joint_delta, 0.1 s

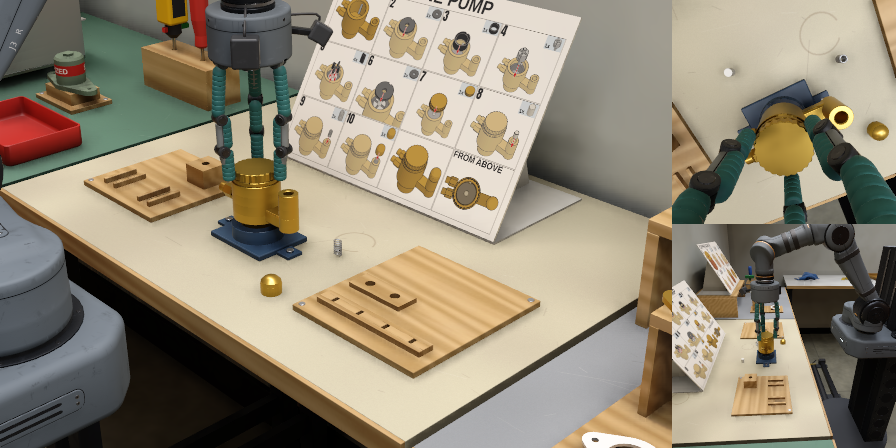R joints -80 84 25 86 -23 81 136, 471 124 106, 0 0 -100, 29 -96 0, 57. Torso joints 631. Camera -300 -847 633, 61 65 -44, 73 -69 -1

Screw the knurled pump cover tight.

R502498500497499503504510
